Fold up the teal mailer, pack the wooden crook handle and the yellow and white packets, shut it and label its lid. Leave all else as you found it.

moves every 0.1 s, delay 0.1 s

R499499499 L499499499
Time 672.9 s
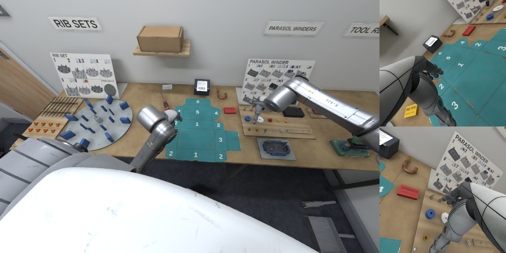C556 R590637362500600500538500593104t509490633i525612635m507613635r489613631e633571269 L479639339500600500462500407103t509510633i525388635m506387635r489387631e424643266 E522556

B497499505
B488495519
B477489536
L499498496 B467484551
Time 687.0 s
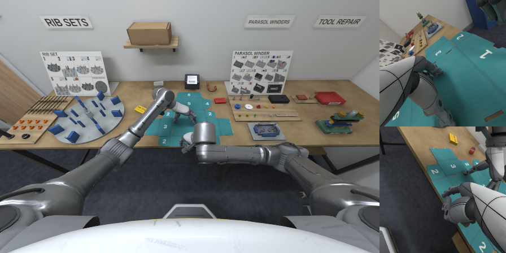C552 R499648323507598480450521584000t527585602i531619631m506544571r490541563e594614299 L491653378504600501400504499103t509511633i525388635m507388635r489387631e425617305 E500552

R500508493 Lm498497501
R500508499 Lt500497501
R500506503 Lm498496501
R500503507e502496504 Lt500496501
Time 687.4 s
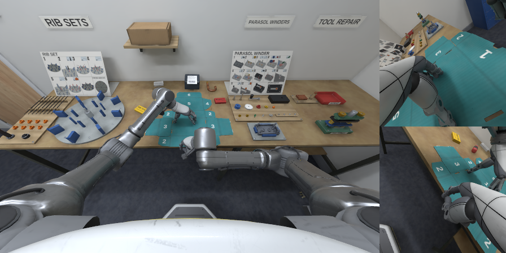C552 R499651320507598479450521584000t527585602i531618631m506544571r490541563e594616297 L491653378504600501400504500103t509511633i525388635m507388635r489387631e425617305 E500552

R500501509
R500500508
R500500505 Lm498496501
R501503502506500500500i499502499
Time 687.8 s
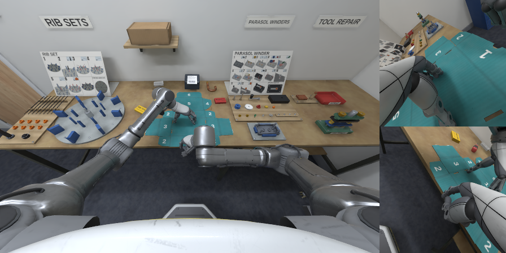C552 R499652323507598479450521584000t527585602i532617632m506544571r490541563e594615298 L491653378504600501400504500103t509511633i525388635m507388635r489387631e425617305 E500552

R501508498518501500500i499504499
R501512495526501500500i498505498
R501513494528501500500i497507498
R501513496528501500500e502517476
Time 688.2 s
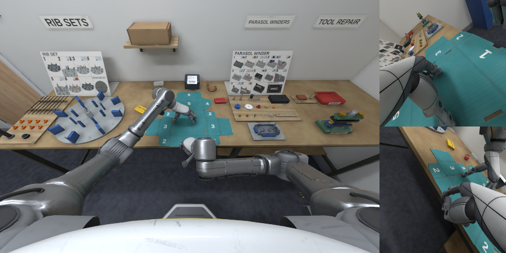C552 R499655323507600502450502587000t527585602i533614632m506544571r490541563e595619293 L491653378504600501400504500103t509510633i525388635m507387636r489387631e425617305 E500552

R500513498528501500500i496507497e502514478
R500512499526500500500i496508497e501512481
R500510500520500500500i496509497e500509486 Lt501496501
R501505502513501501500e500505493
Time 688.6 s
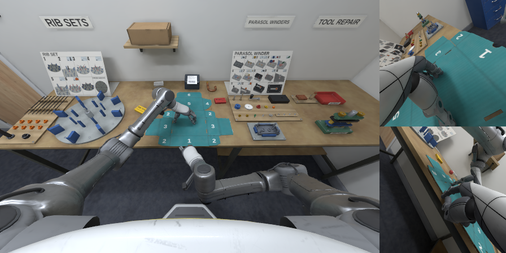C552 R499659323507591541450468580000t527585602i532616632m506544571r490541563e596626283 L491653378504600501400504500103t509510633i525388635m506387636r489387631e425617306 E500552

R501497504506501501500i497508497
R501490506i497508496 Lm498496500
R500484508 Lt501495501
R500481510i498510496
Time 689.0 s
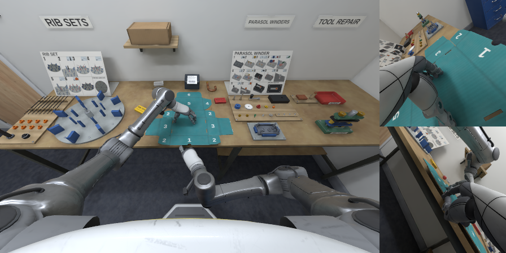C552 R499658324506586551449458575000t527585602i530616632m506544571r490541563e596626282 L491653379503600501400503500103t509510633i525388635m506387636r489387631e425616306 E500552

R501480512i498512496
R501481515499502500500e498492513 Lt501494501
R500483517496501500500i499511496 Lm500498501
R503486520491499498500i499508496 Lt501495501
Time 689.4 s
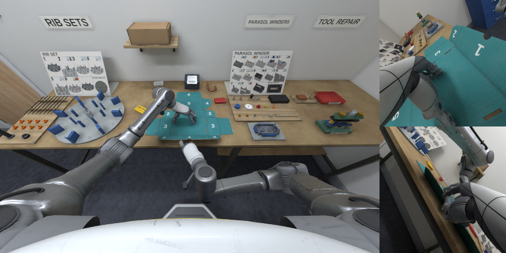C552 R499651328506586551450458576000t527585602i530620631m506544571r490541563e596624286 L490653379503600501400503500103t509511632i525388635m505386635r489387631e425616306 E500552

R510489526486494495500
R519490531483488493500i500504498e528454533 Lm500499501
R526489534482482491500e537436537 Lm500500501
R530489537482478491500i498502499
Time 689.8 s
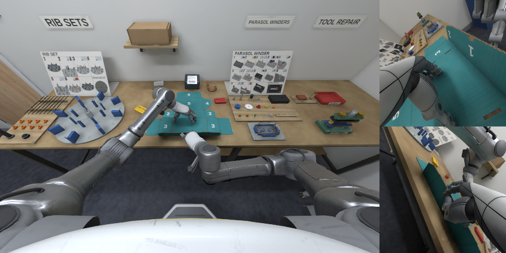C552 R503647337508593535439477576000t527585602i532624629m506544571r490541563e603612296 L491653379503600501400503500103t509510632i525388635m506385635r489387631e425616306 E500552

R532490539482475491500
R532492541483474493500i495501500 Lm500501501
R530496542485475495500i494500500 Lm501501501
R528499541487476496500i494497501
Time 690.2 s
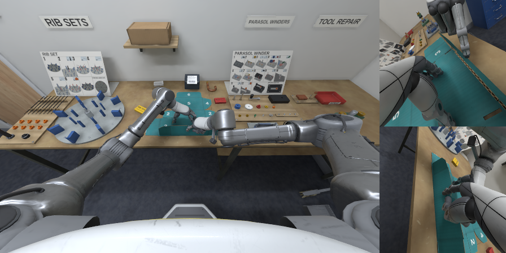C552 R516644351512598514413504549000t527585602i535627627m506544571r490541563e616579309 L490653378503600501400503499103t509510632i525388635m506386635r489387631e425617305 E500552

R526503537490477497500i493495502 Lm501502501
R520504530493481498500
R510503517497491499500i494493503
R507502505499498499500i492489505
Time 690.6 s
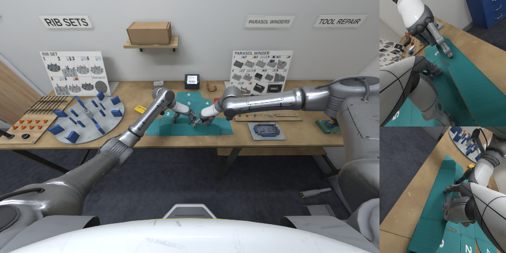C552 R526644365512599504402512513000t527585602i535630625m506544571r490541563e611556318 L491653378503600501400503499103t509510632i525388635m506386635r489387631e425617305 E500552

R513500493499499501500i491488506 Lm501503501
R520499483498497503500i492487506
R526497476497495504500i495489505
R530497473497494504500i497490504 Lm501503502
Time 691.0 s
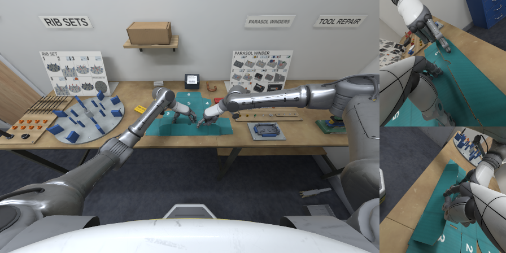C552 R530644363508600503401508507000t527585602i528622629m506544571r490541563e615554315 L491653378503600501400503499103t509510632i525388635m506386635r489387631e425617305 E500552

R534502474497496503500i498492503 Lm501504502
R534505477498498502500e523496478
R532508481i501497501
R526507485i504505498
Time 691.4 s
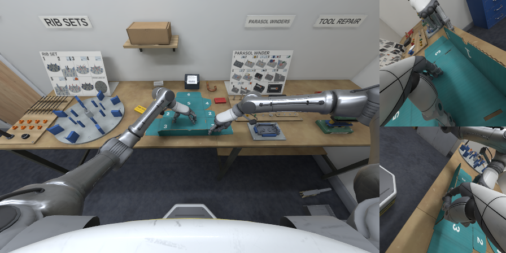C552 R544644352503600501400503500000t527585602i526612633m506544571r490541563e627553305 L490653378503600501400503499103t509511632i525388635m506386635r489387631e424617305 E500552

R519505489i505507498 Lm501504502
R512503493i504507498
R505502497i502503499 Lm501505502
hold
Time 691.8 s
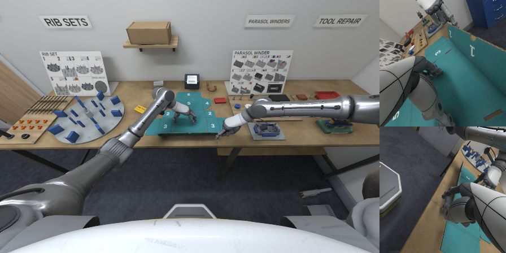C552 R553646347503600500400503500000t527585602i530618632m506544571r490541563e632552298 L490653378503600501400503499103t509511632i525388635m506386635r489387631e424617305 E500552

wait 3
R499500500
Lm501506502
hold
R499500500
hold
hold
R504496512500499500500
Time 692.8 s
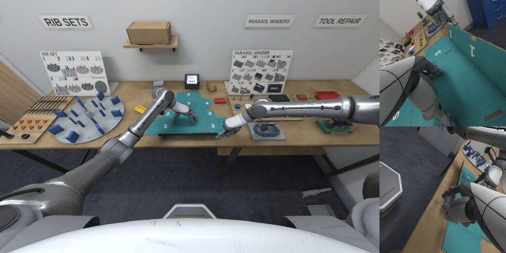C552 R553647347503600500400503500000t527585602i531619631m506544571r490541563e632552298 L490653378503600501400503499103t509511632i525388635m506387635r489387631e424617305 E500552

R508492525
R503489530
R495488530 Lm502507502
R486489527e482498520
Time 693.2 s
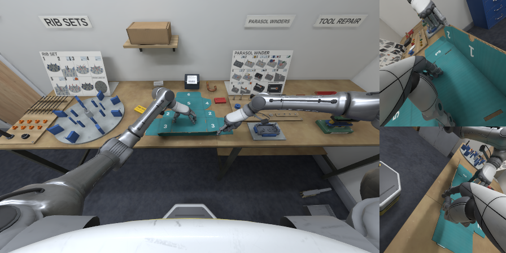C552 R555644355503600500400503499000t527585602i532618631m506544571r490541563e630553301 L490653378503600501400503499103t509511632i525388635m506387635r489387631e424617305 E500552

R479491522e481498520
R473494515
R471496507i499503499
R471498498i499504498
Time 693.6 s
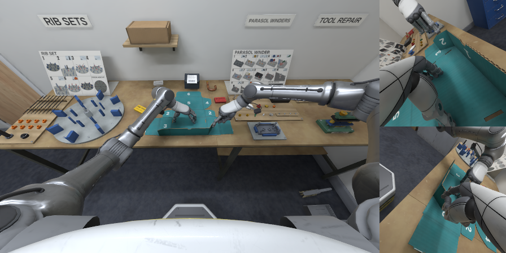C552 R547639365503600499400503499000t527585602i532616632m506544571r490541563e623552309 L490652378503600501400503499103t509511632i525388635m507387635r489387631e424617305 E500552

R473500492 Lm501507502
R478503488i499504498
R482504486
R487505485
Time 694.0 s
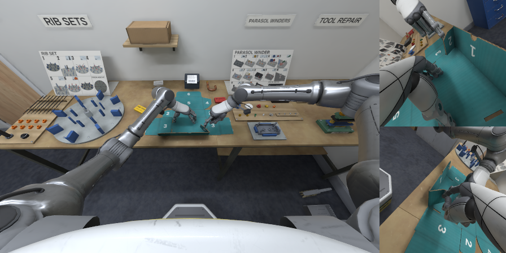C552 R536640362503600500400503499000t527585602i530618631m506544571r490541563e619552312 L491652378503600501400503499103t509511632i525388635m507387635r489387631e424617305 E500552

R492503489i501502500
R500492501i501501500e499494501
R506479512i502501500e498488502
R509469507
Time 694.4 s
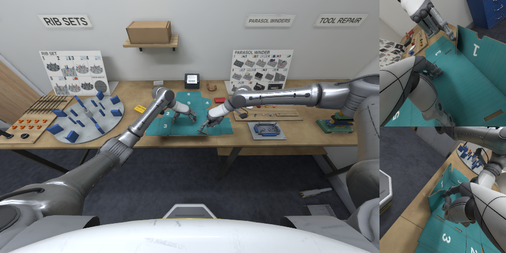C552 R533640359503600500400503499000t527585602i530620631m506544571r490541563e618552313 L491653378503600501400503499103t509511632i525388635m507387635r489387631e424617305 E500552

R510466498i501500500
R512479505500502498500i500499500
R516496520500504497500i500498501
R522507533499505496500
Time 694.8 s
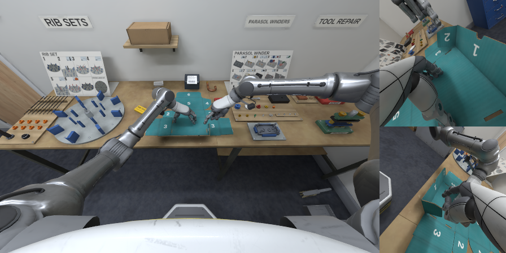C552 R538629362504600500400504501000t527585602i531620631m506544571r490541563e621546310 L490653378503600502400503499103t509511632i525388635m506387635r489387631e424617305 E500552

R527510541499506495500e487505512
R530510546499508494500 Lm501508502
R532510548500508494500
R532512548500508494500
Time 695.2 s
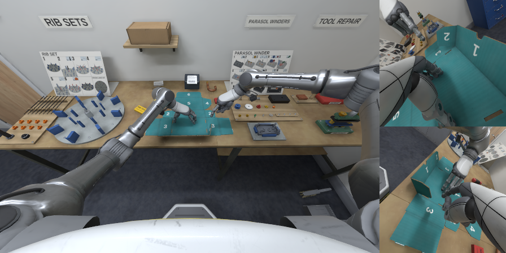C552 R549632378510599498401510510000t527585602i531619631m506544571r490541563e617548314 L491653378503600501400503499103t509511632i525388635m507387635r489387631e424617305 E500552

R530514546500508494500
R520523532501506495500e475518515
R510532517501503497500e479520510
R503529507501501498500
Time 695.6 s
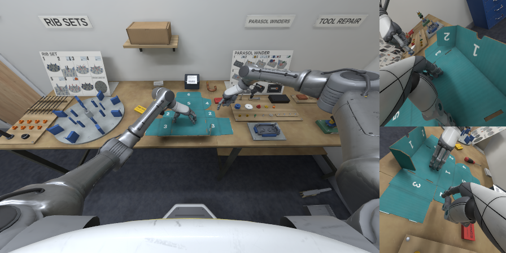C552 R562639396517598495404517520000t527585602i531619631m506544571r490541563e607555320 L491653378503600501400503499103t509511632i525388635m507387635r489387631e424617304 E500552

R500521501
R499511499
hold
hold
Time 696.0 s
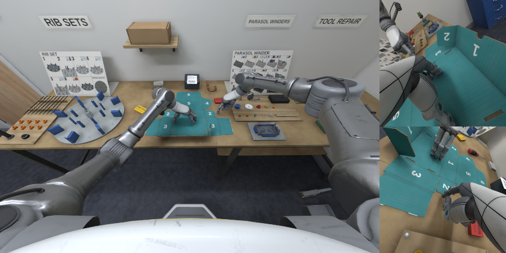C552 R563649398518598495404519521000t527585602i531619631m506544571r490541563e603561322 L491653378503600501400503499103t509511632i525388635m507387635r489387631e424617304 E500552

hold
R498491489500498500500
R496482477500497501500 Lm501508501
R495473466500496502500
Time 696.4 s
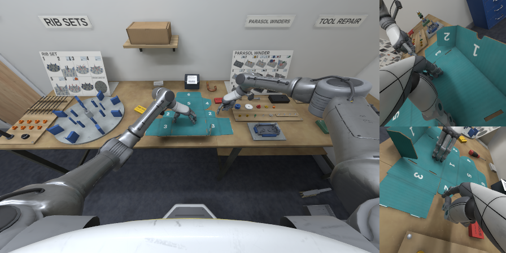C552 R562646395518598496404519519000t527585602i532619631m506544571r490541563e606560320 L491653378503600501400503499103t509511632i525388635m507387635r489387631e424617304 E500552

R494468458500495503500e532473480
R493465453500494503500e531469478
R493466449500493503500 Lm501508502
R492475445499493504500
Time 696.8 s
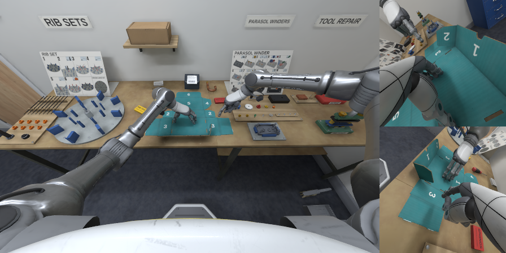C552 R560633377515599499402515512000t527585602i532619631m506544571r490541563e620547311 L491653378503600501400503499103t509511632i525388635m506387635r489387631e424617304 E500552

R492487441499493506500
R492503441499493507500e522497475
R491517445499494507500 Lm501508503
R492533465499496505500
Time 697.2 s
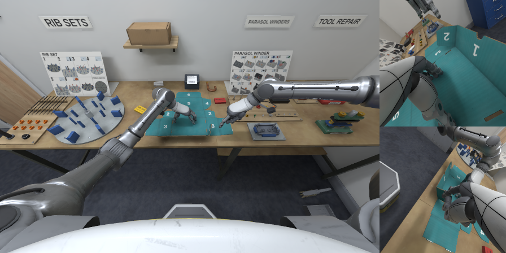C552 R556630352507600501400507502000t527585602i532619631m506544571r490541563e632542299 L490654378503600501400503499103t509511632i525388635m506387635r489387631e424617305 E500552

R494544486499498503500
R496541498
R498530503 Lm501508502
R502510511e493508508
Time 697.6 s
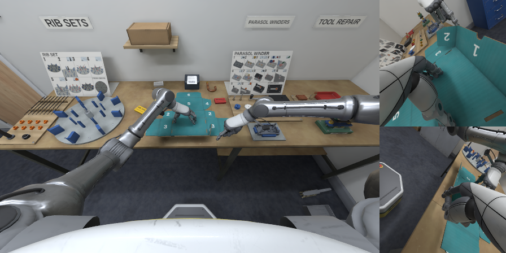C552 R554647346503600500400503499000t527585602i532619631m506544571r490541563e633551297 L491654378504600501400504499103t509511632i525388635m506387636r489387631e424617305 E500552

R505492520e494497508
R501484525
R495484527
R486485525
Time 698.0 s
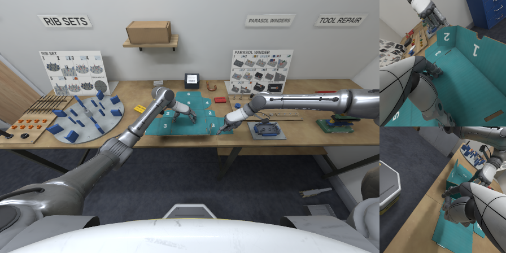C552 R555643355503600500400503499000t527585602i532619631m506544571r490541563e631551301 L491652378504600501400504499103t509511632i525388635m506387636r489387631e424617305 E500552

R480489520
R474491513 Lm501508501
R471495506e482499517
R471499499
